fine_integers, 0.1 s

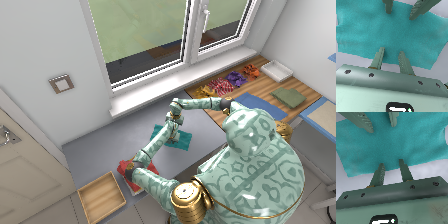R 525 -37 19, -13 14 -98, 76 65 0, 36. L 465 31 18, 12 -13 -98, -76 -65 -1, 36. Base. Camera 32 397 1049, 49 -37 -79, -56 -83 5
52528,-3673,1918,-12350,-26904,-1162,3596,46470,3145,1780,27820,-12739,2596,3649,0,0,0

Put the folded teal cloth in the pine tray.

52462,-3587,1661,-12347,-26907,-1158,3597,46518,3146,1426,27821,-12736,2592,3649,-2,-13,0
